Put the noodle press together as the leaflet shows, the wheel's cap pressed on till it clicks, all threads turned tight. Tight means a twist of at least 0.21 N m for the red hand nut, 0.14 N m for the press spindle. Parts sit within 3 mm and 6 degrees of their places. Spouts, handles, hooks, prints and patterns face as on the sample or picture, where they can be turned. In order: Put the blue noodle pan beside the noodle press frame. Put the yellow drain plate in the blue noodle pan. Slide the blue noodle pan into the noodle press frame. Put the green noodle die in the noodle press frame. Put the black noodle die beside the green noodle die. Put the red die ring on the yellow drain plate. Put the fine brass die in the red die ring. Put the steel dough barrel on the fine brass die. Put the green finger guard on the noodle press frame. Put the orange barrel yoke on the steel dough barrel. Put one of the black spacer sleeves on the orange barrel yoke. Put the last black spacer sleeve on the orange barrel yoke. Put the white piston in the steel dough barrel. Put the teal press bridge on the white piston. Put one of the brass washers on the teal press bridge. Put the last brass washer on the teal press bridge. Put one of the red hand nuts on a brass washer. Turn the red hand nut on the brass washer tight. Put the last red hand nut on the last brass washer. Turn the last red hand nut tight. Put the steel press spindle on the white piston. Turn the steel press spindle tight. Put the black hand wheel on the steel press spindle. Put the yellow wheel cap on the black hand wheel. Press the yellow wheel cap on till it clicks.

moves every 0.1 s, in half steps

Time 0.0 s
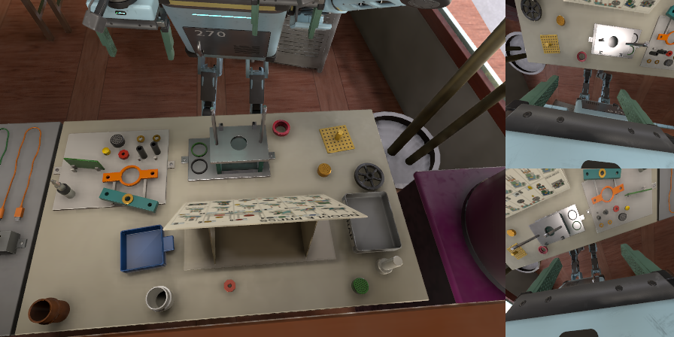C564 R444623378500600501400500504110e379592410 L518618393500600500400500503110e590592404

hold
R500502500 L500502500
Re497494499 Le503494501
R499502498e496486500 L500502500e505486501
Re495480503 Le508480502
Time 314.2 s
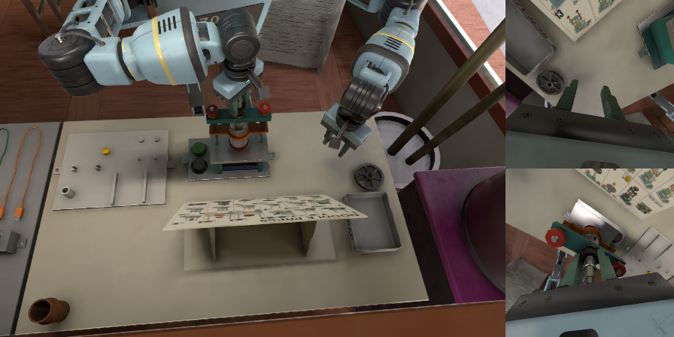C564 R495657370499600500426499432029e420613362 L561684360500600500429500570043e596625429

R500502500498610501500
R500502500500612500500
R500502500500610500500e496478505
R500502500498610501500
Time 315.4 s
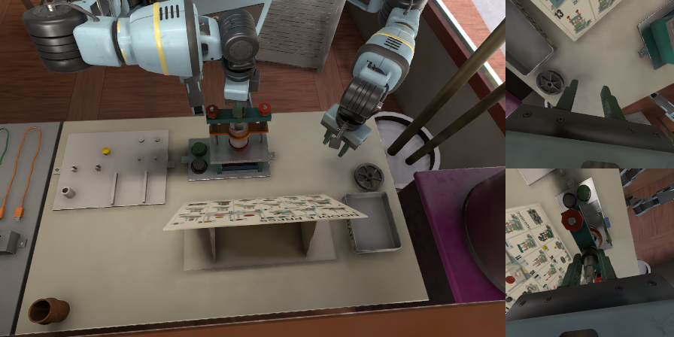C564 R495657370499600500520500598029e418601365 L561684360500600500429500570043e596625429

R500502500498610501500
R499502498498610501500e501476509
R499502498500610500500
R499502498498610501500
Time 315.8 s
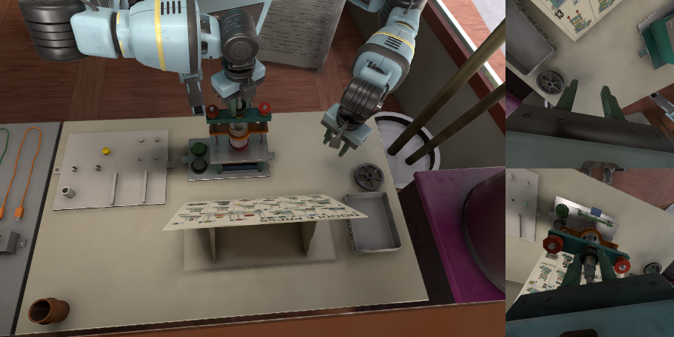C564 R495657370499600500586500551029e418597367 L561684360500600500429500570043e596625429

R499502498498610501500e503472512
R499502498498610501500
R499502498498610501500
R499502498498610501500
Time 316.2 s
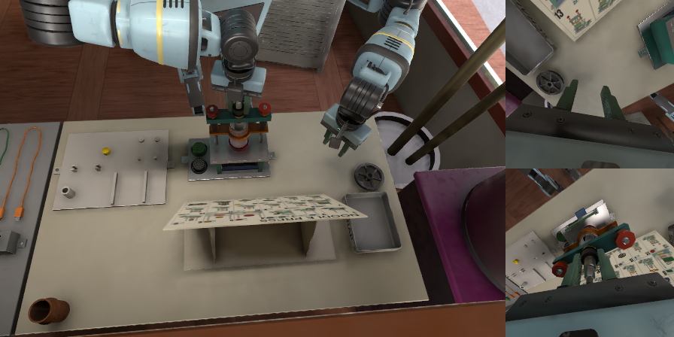C564 R495657370499600500596501471029e419591369 L561684360500600500429500570043e596625429

R499502498498610501500e507470517
R499502498498610501500
R499502498498610501500
R499502498498602501500e509468520
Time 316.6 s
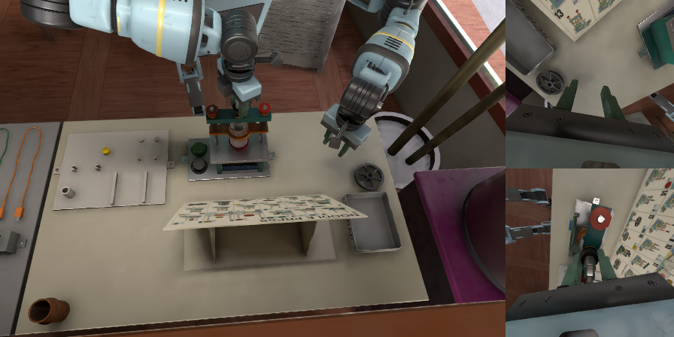C564 R495657370499600500543501410029e420585373 L561684360500600500429500570043e596625429

R499502498498564501500
R499500498498522501500
hold
hold
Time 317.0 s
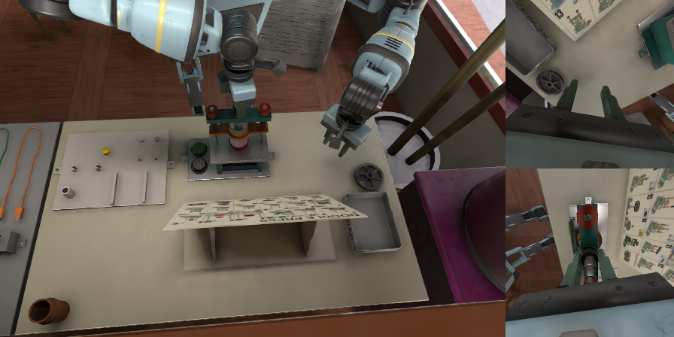C564 R495657370499600500526501403029e421582374 L561684360500600500429500570043e596625429

R499500498500456500510
R499500498500414500500
R499500498498398501500
R500500500498398501500
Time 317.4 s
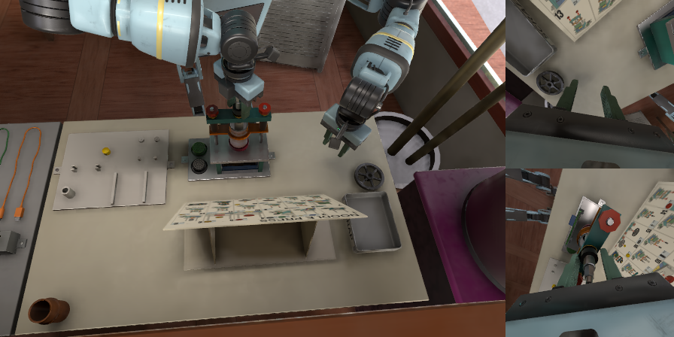C564 R495657370499600500576501436039e420587371 L561684359500600500429500570043e596625429

R501500502500398500500e495524487
R501500502500396500500
R500500500500398500500
R500500500501398502500
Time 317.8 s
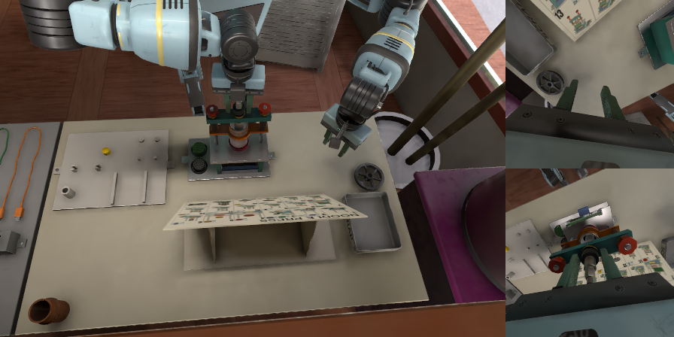C564 R495657370499600500600501508039e419592368 L561684360500600500429500570043e596625429

R502500499501398502500e497520490
R502500499500398500500
R500500500500398500500
R500502500500396500500
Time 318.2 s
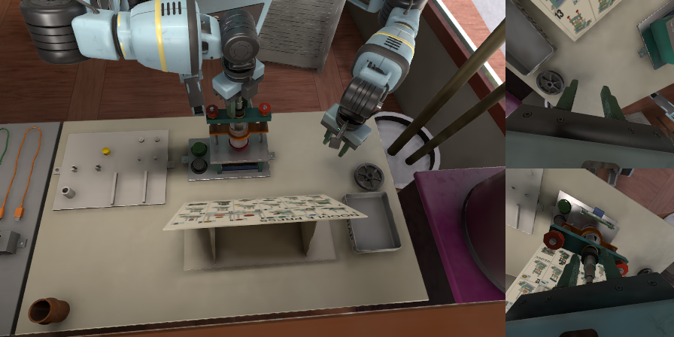C564 R495657370499600500565501576039e419598366 L561684360500600500429500570043e596625429

R500502500500398500500e499516494
R500500500501398502500
R500498500501398502500
R500500500500396500500
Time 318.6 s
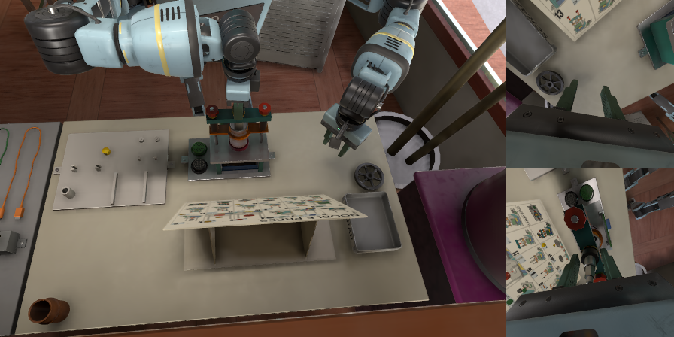C564 R495657370499600500493500600039e419602365 L561684360500600500429500570043e596625429

R500500500500396500500
R500502500500398500500e500514496
R500500500500398500500
R500500500501398502500
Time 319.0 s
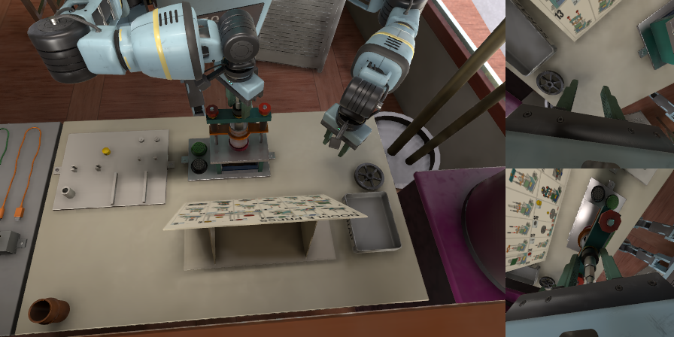C564 R495657370499600500424500566039e419606363 L561684360500600500429500570043e596625429

R500500500501398502500
R500500500500398500500
R500500500500396500500e501512497
R500502500500398500500
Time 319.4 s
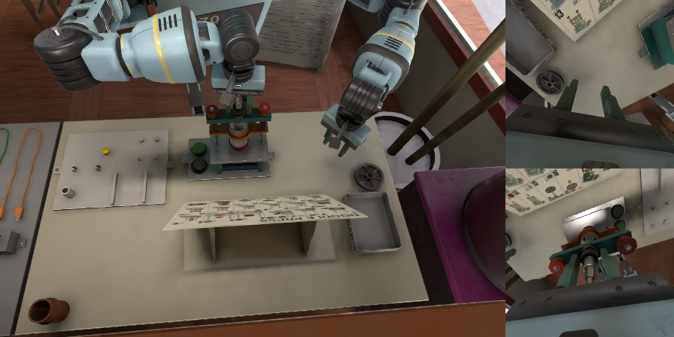C564 R495657370499600500400499493039e419610362 L561684359500600500429500570043e596625429

R500500500500398500500
R500502500501398502500
R500500500501398502500e503510498
R500500500500396500500
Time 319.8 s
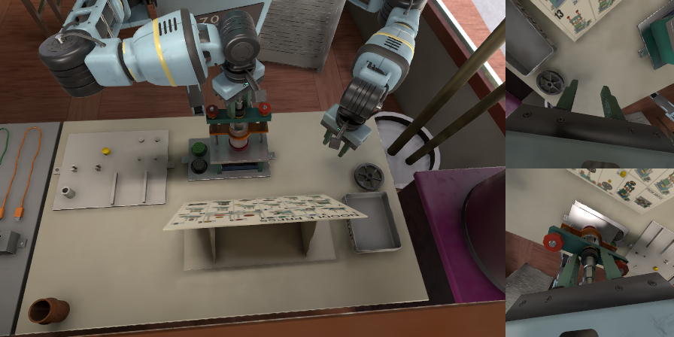C564 R495658370499600500434499425039e420613362 L561684359500600500429500570043e596625429

R500500500500398500500
R500500500500414500461
R500500500500486500500
R500500500498566501500e499484503
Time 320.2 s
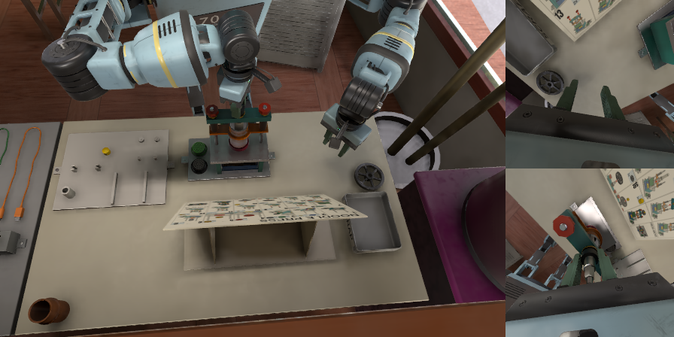C564 R495658370499600500461500408029e420615361 L561684360500600500429500570043e596625429

R499500498498604501500
R500500500500612500500
R500500500500612500500
R500500500498610501500e498480504
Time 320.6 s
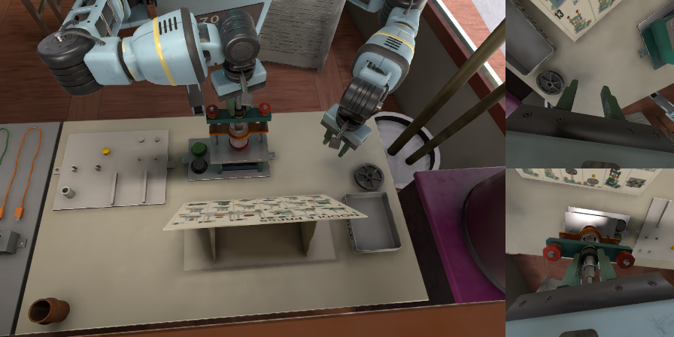C564 R495658370499600500405499468029e420612362 L561684359500600500429500570043e596625429

R500500500500608500500
R500500500500610500500
R499500498498610501500
R500500500498610501500e499476505
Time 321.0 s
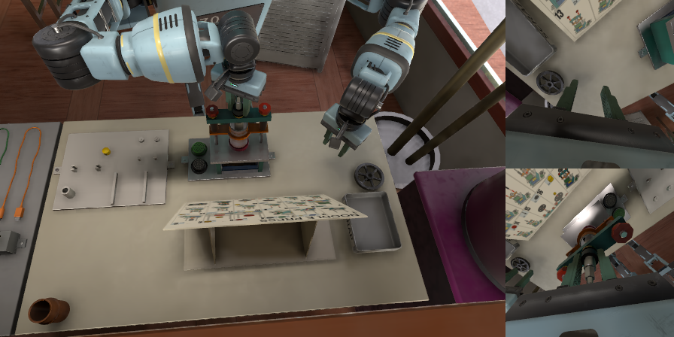C564 R495658370499600500412499548029e419609363 L561684360500600500429500570043e596625429

R500500500498610501500
R500500500498610501500
R500500500499612498500
R500500500499610498500e495476507
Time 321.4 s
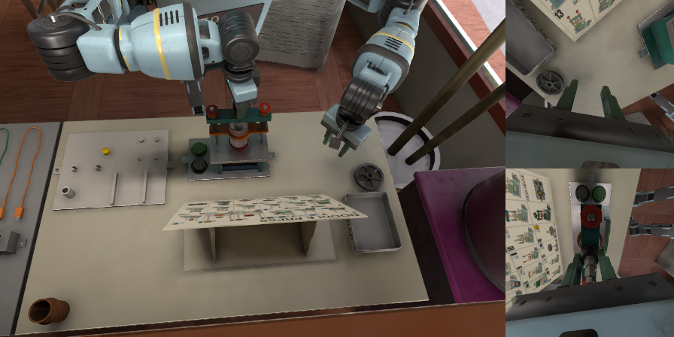C564 R495658370499600500477499597029e419605364 L561684359500600500429500570043e596625429

R499500498498610501500
R499500498498610501500
R499500498498610501500
R499500498498610501500
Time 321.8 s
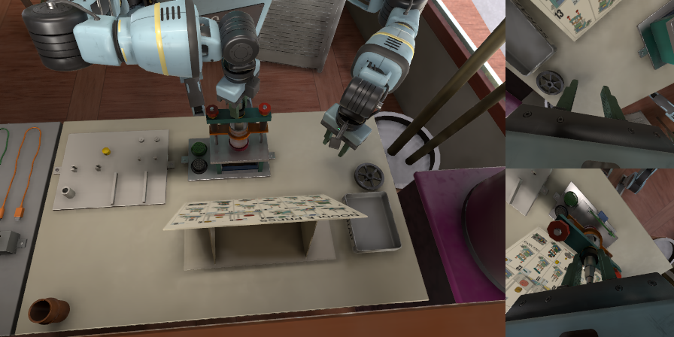C564 R495658370499600501557500582029e418600365 L561684360500600500429500570043e596625429

R499500498498610501500e502472511
R499500498498608501500
R499500498498610501500
R499500498498610501500
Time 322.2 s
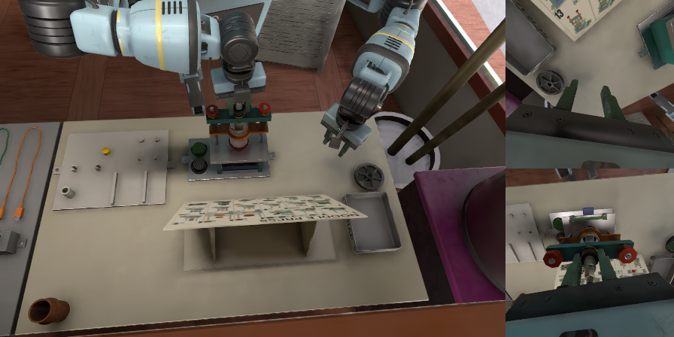C564 R495658370500600501599500513029e419595367 L561684360500600500429500570043e596625429

R499500498498610501500e506468515
R499500498498612501500
R499500498498610501500
R499500498498610501500
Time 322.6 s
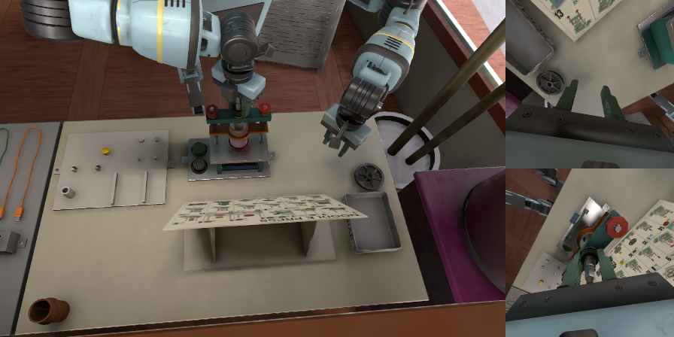C564 R495658370500600500576500435029e419589370 L561684360500600500429500570043e596625429

R499500498498610501500
R499500498498602501500e509468520
R499500498498564501500
R499500498498524501500
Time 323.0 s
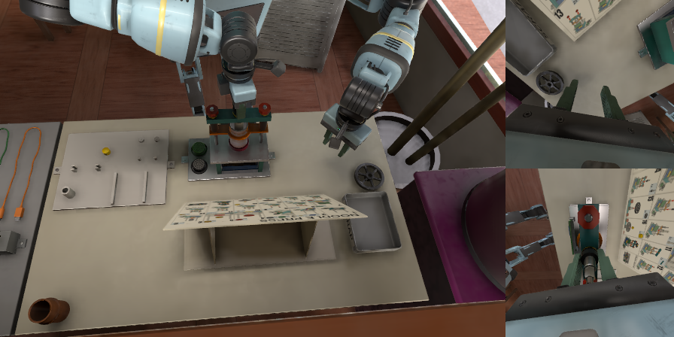C564 R495658370499600500527500404029e421584373 L561684360500600500429500570043e596625429

hold
hold
R499500498498456501510
R499500498498412501500
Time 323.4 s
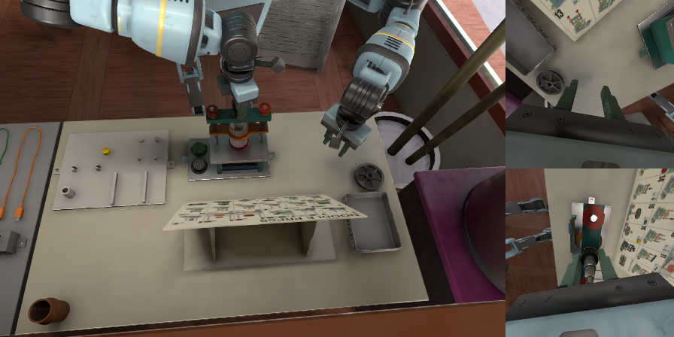C564 R495658370499600500547500412038e421585373 L561684360500600500429500570043e596625429

R499500498500396500500
R500500500501396502500
R501500502500398500500e498520489
R501500502500398500500
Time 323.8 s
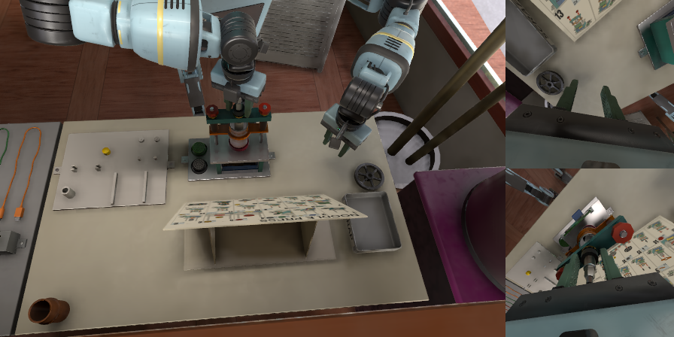C564 R495658370499600500596501471039e419591369 L561684359500600500429500570043e596625429

R500500500500396500500
R500500500500396500500
R500500500500398500500
R500502500500398500500
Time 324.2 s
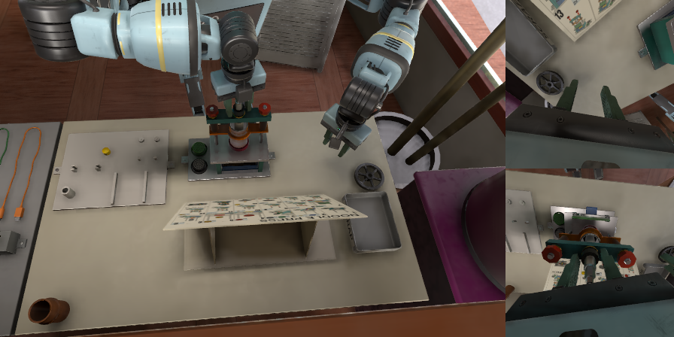C564 R495658370499600500588501547039e419596367 L561684359500600500429500570043e596625429

R500500500498398501500e500518493
R500500500498396501500
R500500500501396502500
R500500500501398502500e501516495
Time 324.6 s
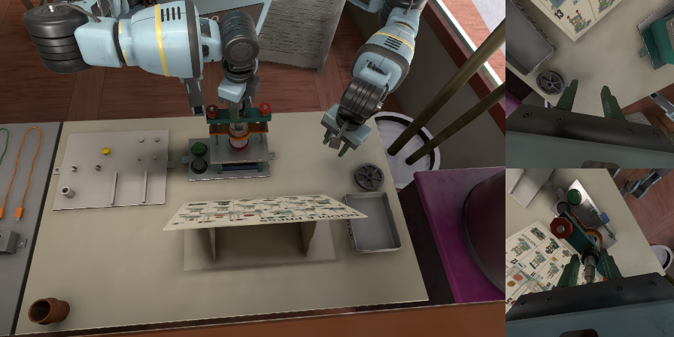C564 R495658370499600500530501595039e419601365 L561684360500600500429500570043e596625429

R502500499500398500500
R500500500500396500500
R500502500501396502500
R500500500500398500500e500514496
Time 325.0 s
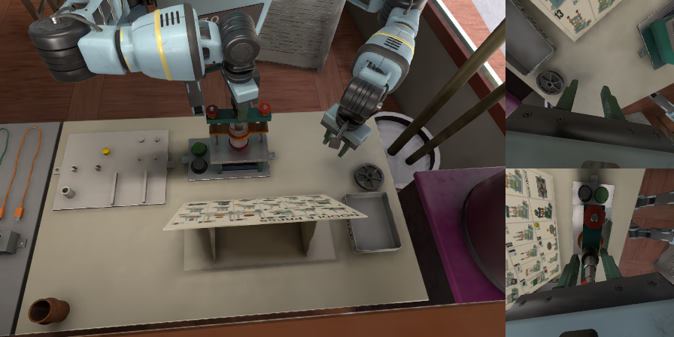C564 R495658370499600500454500589039e419605363 L561684360500600500429500570043e596625429

R500500500500398500500
R500500500500398500500
R500500500501398502500
R500500500501398502500e501510497
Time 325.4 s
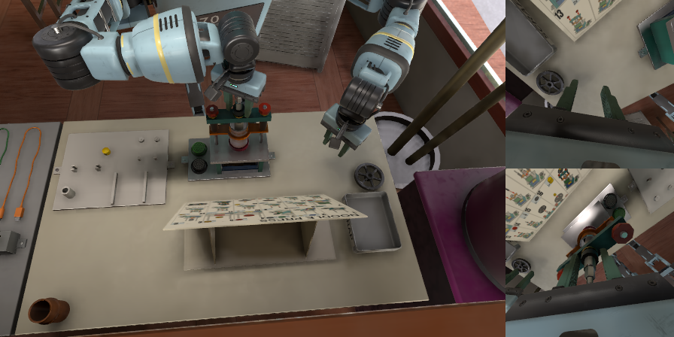C564 R495658370499600500405499531039e419609363 L561684359500600500429500570043e596625429

R500500500500396500500
R500500500500396500500
R500500500500398500500
R500500500501398502500
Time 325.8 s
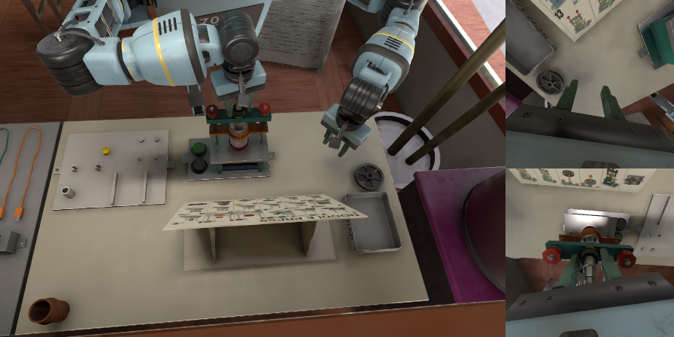C564 R495658370499600500411499455039e419612362 L561684360500600500429500570043e596625429

R500500500501396502500e502506499
R500500500500396500500
R500500500500398500500
R500502500500412500461
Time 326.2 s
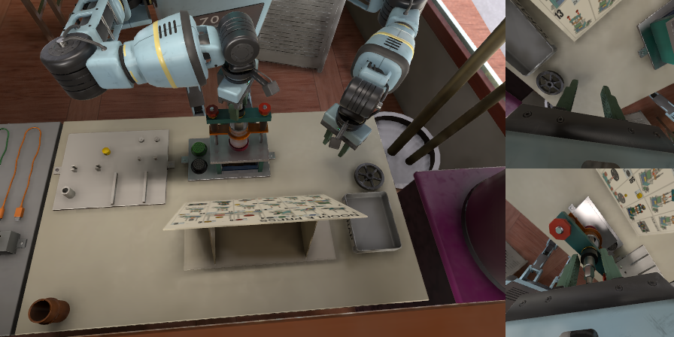C564 R495658370499600500468500405039e420615361 L561684360500600500429500570043e596625429

R500500500500484500500
R500500500498562501500
R499500498498598501500e499484503
R500500500500602500500
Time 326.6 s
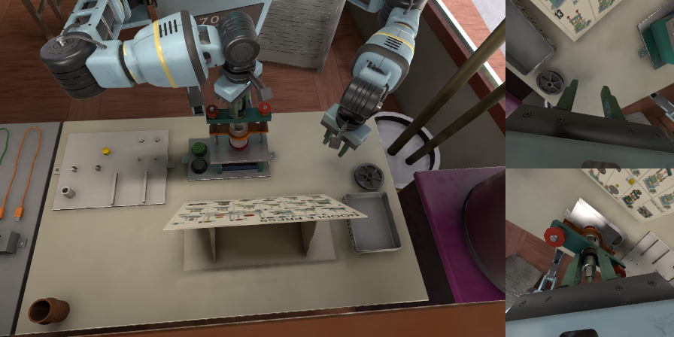C564 R495658370499600500431499427029e420614361 L561684360500600500429500570043e596625429

R500500500500604500500
R500500500498604501500e498480504
R500500500500602500500
R499500498500602500500
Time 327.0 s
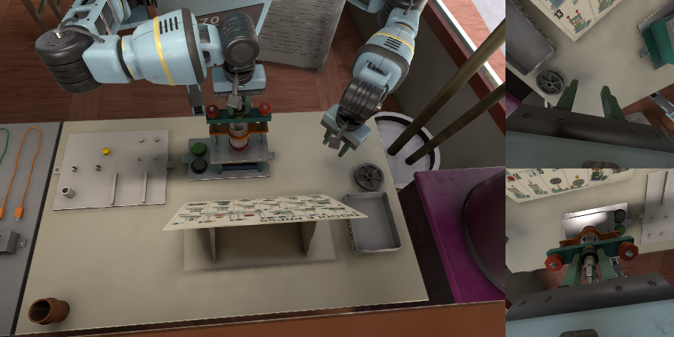C564 R495659370499600500400499497029e419611362 L561684360500600500429500570043e596625429

R499500498498604501500
R500500500498604501500
R500500500497602499500e496480505
R500500500499602498500
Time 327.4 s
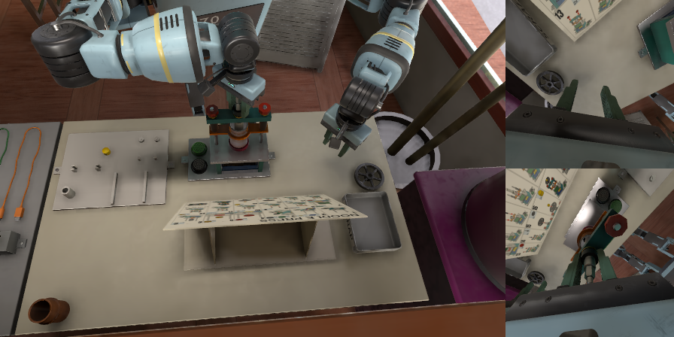C564 R495659370499600500427499568029e419608363 L561684359500600500429500570043e596625429

R500500500500604500500
R500500500500604500500e500480507
R500500500499602498500
R500500500498602501500
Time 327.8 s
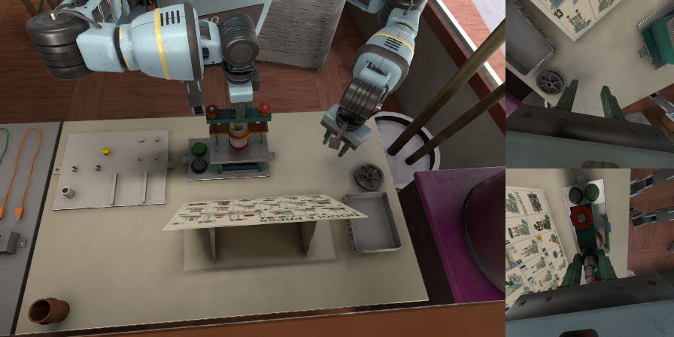C564 R495659370499600500496500600029e419604364 L561684360500600500429500570043e596625429

R499500498498602501500
R499500498499602498500
R499500498497604499500e498476508
R499500498498604501500
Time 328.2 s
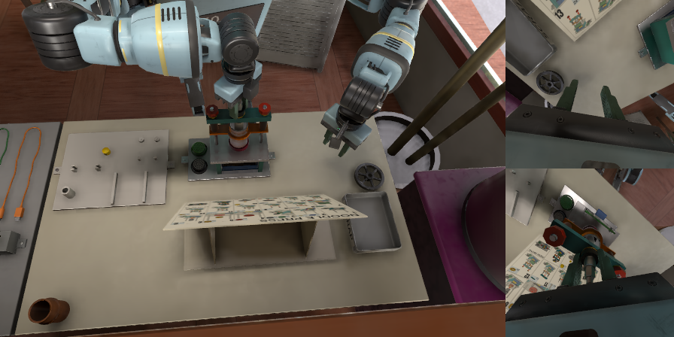C564 R495659370499600500568500574029e418600365 L561684360500600500429500570043e596625429

R499500498498602501500
R499500498498602501500e504472511
R499500498498604501500
R499500498498604501500
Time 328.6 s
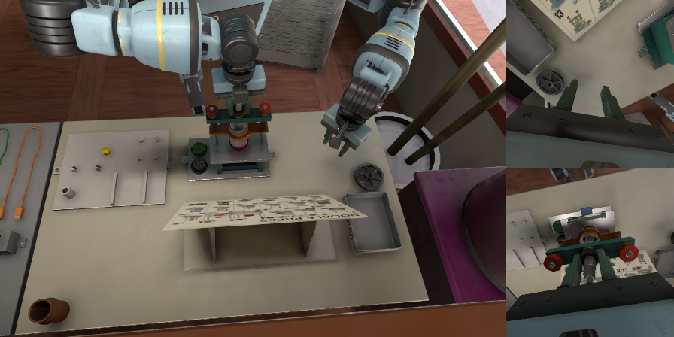C564 R495659370499600500600501505029e419595367 L561684360500600500429500570043e596625429

R499500498498604501500
R499500498498602501500
R499500498498590501500
R500500500500574500500e504478511
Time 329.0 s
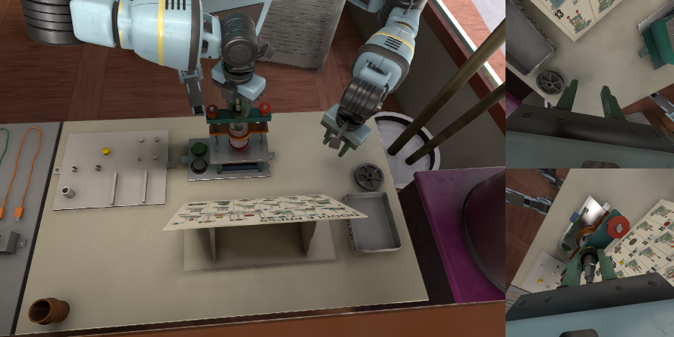C564 R495659370499600500580501439030e419591369 L561684360500600500429500570043e596625429

R501500502500556500500
R500500500500540500500
R500500500500522500500
hold
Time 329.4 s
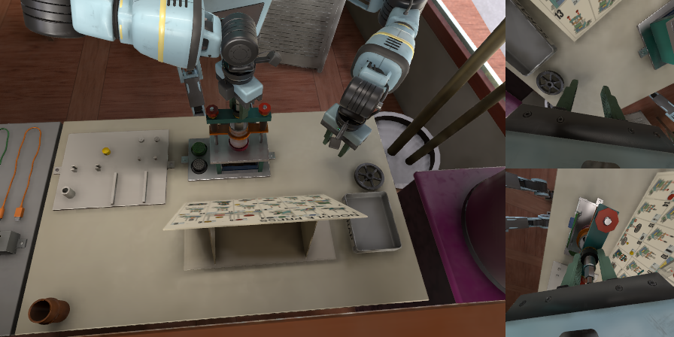C564 R495659370499600500563501422029e420588371 L561684360500600500429500570043e596625429

hold
R500500500500500500515
hold
hold
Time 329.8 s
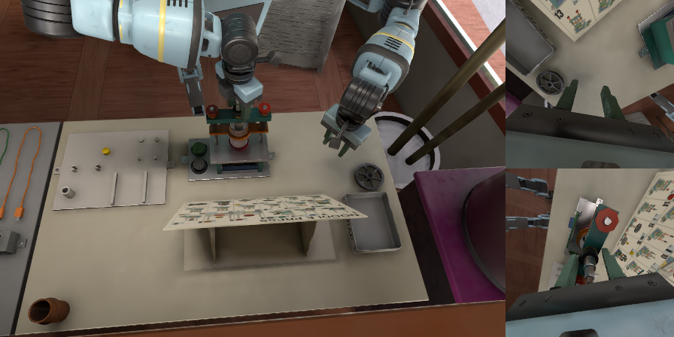C564 R495659370499600500563501422044e420588371 L561684360500600500429500570043e596625429

hold
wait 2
R500490500 L509506499
R500478500 L521514497
R502456499 L542526492
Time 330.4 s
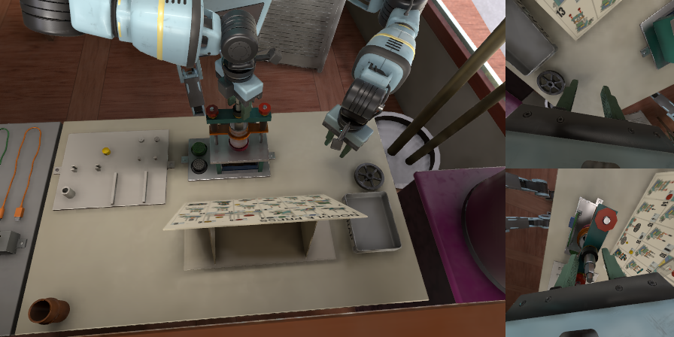C564 R495657370499600500563501422044e420587371 L563685359500600500429500570043e597625430

R502436499 L558536489500500500528
R500422500 L572544488
R493422500 L578550487500500500540
R461450497500502500500 L582552485500500500540
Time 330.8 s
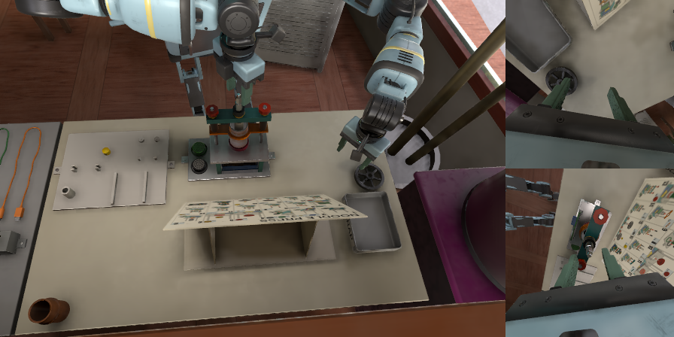C564 R494641370499600500563500422044e418582375 L578695357500600500429500570077e598631431

R425490495 L579552484500500500533
R408526493500502500500e411510503 L571548487e495520496
R408546493500504500500e411520503 L560540488
R414560495e415532501 L546530492499500498500
